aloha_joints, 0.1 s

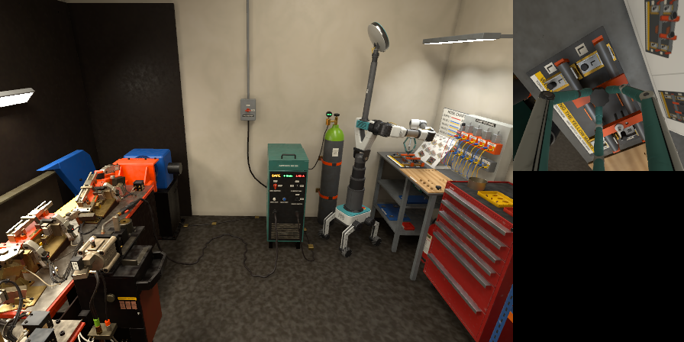R joints 83 29 -78 80 -99 96 -45, 588 -74 941, 0 1 -100, 6 -100 -1, 32, tips 0 -20 199, 21 10 199, -19 12 199. Torso joints 363. Base. Camera -2081 -1892 1830, 43 83 -36, 89 -46 0
[1.447, 0.514, -1.364, 1.395, -1.730, 1.667, -0.777, 0.18, 0.000, -0.020, 0.199, 0.021, 0.010, 0.199, -0.019, 0.012, 0.199, 0.363, 0.000, 0.000, 0.000]

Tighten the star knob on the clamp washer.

[1.429, 0.521, -1.334, 1.410, -1.750, 1.685, -0.116, 0.10, 0.000, 0.008, 0.188, -0.020, -0.007, 0.181, 0.016, -0.010, 0.182, 0.363, 0.000, 0.000, 0.000]
